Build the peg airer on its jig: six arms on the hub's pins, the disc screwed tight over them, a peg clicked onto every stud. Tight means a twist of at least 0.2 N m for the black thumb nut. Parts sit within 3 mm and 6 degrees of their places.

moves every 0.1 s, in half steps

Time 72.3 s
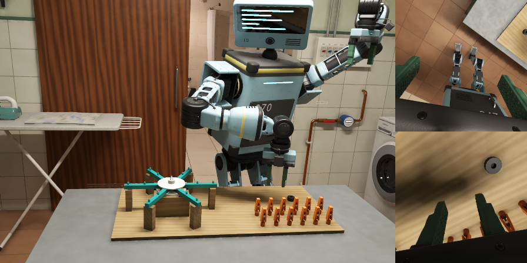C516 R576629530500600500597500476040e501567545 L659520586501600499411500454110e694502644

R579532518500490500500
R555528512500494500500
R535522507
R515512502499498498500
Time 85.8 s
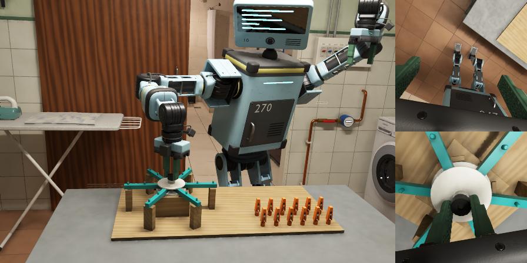C516 R480615512500600500582500443026e453550583 L659520586500600499411500454110e694502644

R500512500500562500500
R500512500500592500500
R500512500500610500500
R500512500500616500500
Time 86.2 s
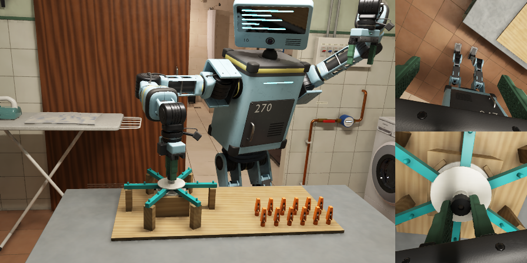C516 R480615512500600500534500406026e453550583 L659520586500600499411500454110e694502644

R500512500500618500500e500508500 Le502500499
R500512500500620500500
R500512500500624500500
R500512500500620500500
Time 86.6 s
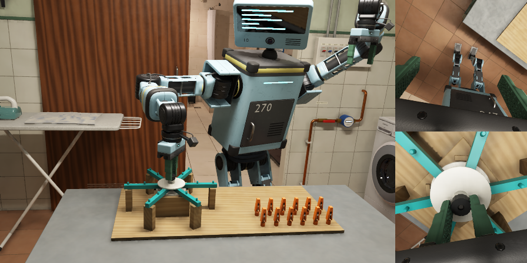C516 R480615512500600500450500414026e453551583 L659520586500600499411500454110e694502644

R499512498500618500500
R499512498500620500500
R499512498500618500500
R499512498500618500500
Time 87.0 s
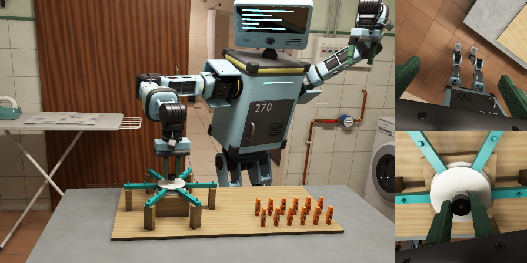C516 R480615512499600500401499484026e453551583 L659520586500600499411500454110e694502644

R499514498500618500500
R499514498500620500500
R499514498500618500500
R499514498500618500500
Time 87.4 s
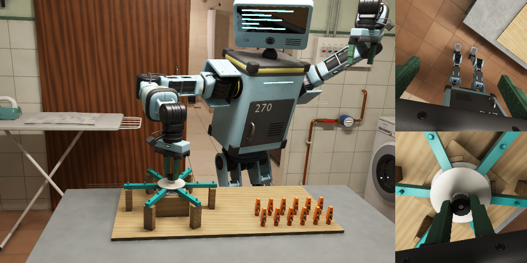C516 R480615512499600500425499566026e453550583 L659520586500600499411500454110e694502644

R499514498500618500500
R498514499500618500500
R498514499500618500500
R498514499500620500500
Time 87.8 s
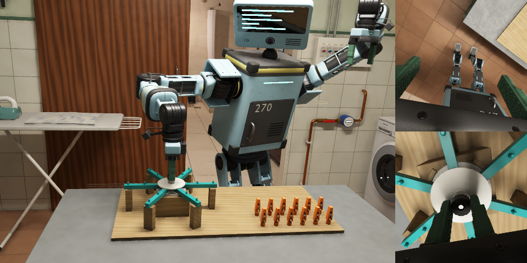C516 R480615512500600500502500600026e453550582 L659520586500600499411500454110e694502644

R498514501500618500500
R498514501500618500500
R498512501500594500500
R498512501500550500500
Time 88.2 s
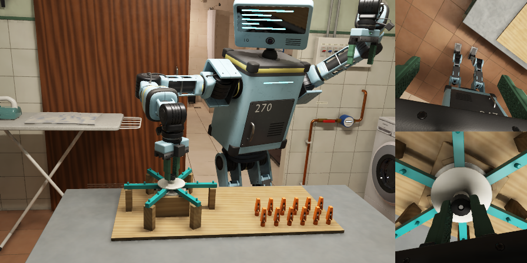C516 R480615512500600500574500567026e453550583 L659520586500600499411500454110e694502644

hold
hold
R498508501
R498502501500500500510
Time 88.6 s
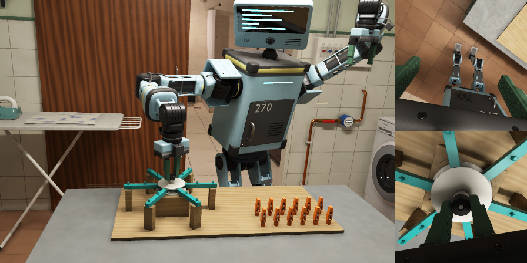C516 R480615512500600500578500562026e453550583 L659520586500600499411500454110e694502644

hold
hold
hold
R500500500500496500500
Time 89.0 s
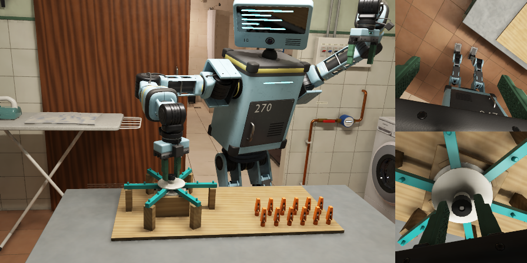C516 R480616512500600500578500562036e452550583 L659519586501600499411500454110e694502644

R500500500500468500500
R500500500500436500500
R500500500500408500500
R500500500500392500500
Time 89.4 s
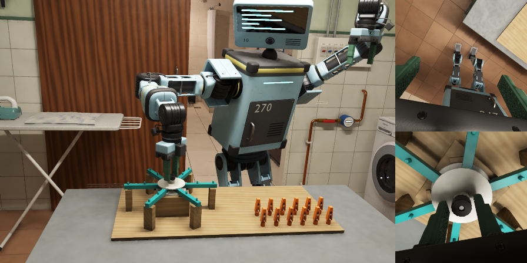C516 R480615512500600500545500589036e452550583 L659520586501600499411500454110e694502644

R500500500501384502500
R502500499501382502500
R502502499500380500500
R500502500500382500500
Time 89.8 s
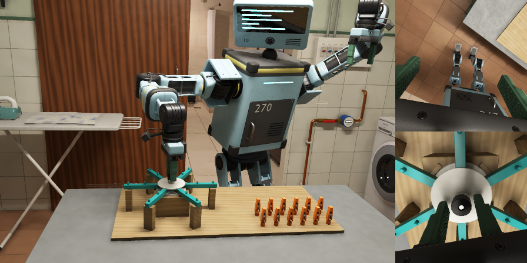C516 R480616512500600500459500591036e453550583 L659520586501600499411500454110e694502644

R498500501500382500500
R500500500500380500500
R500500500500382500500
R500500500500382500500
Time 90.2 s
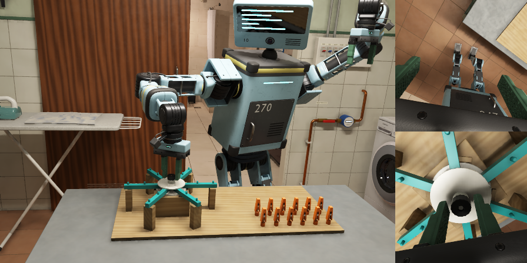C516 R480615512500600500403499526036e453549583 L659520586501600499411500454110e694502644

R500500500500382500500
R500500500500382500500
R500502500500382500500
R500500500500382500500
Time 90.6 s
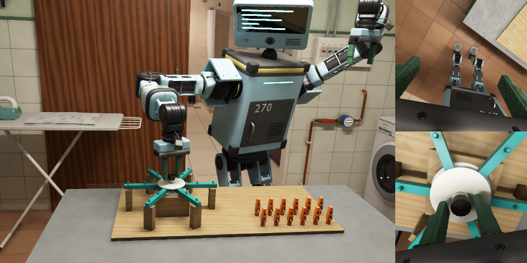C516 R480616512499600500419500442036e453549583 L659520586501600499411500454110e694502644

R500500500500382500500
R500500500500382500500
R500500500500382500500
R500500500500382500500e499506502 Le500498500
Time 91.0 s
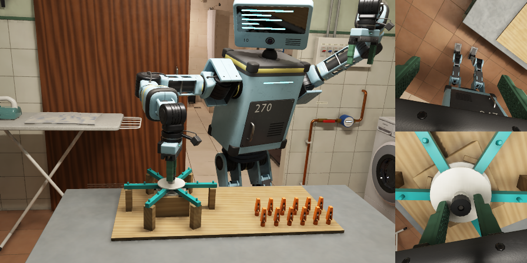C516 R480615512499600500494500400036e453549583 L659520586501600499411500454110e694502644

R500500500500380500500
R499500498500384500500
R500504500500398500500
R500500500500420500500
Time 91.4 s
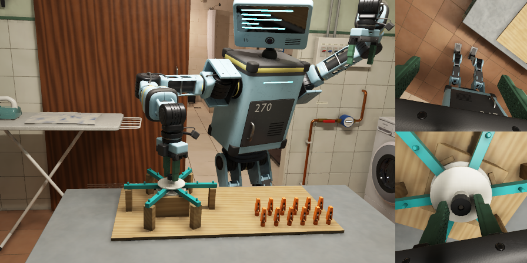C516 R480616512500600500571500429036e453550583 L659520586501600499411500454110e694502644

R500500500500454500500
R500500500500484500465
hold
hold
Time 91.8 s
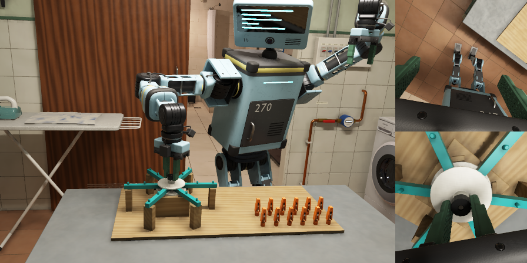C516 R480616512500600500584500445026e453550583 L659520586501600499411500454110e694502644

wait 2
R500506500
R500510500500504500500
R500512500500524500500
R500512500500548500500
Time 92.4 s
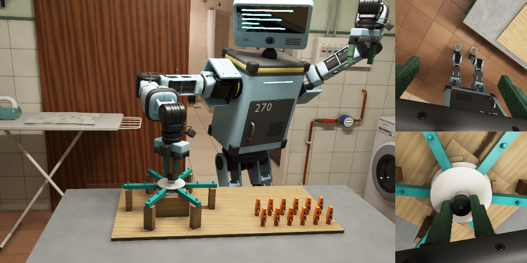C516 R480616512500600500579500439025e453550583 L659520586500600499411500454110e694502644

R500512500502578499500
R500512500502604499500
R500512500500616500500
R500512500500620500500
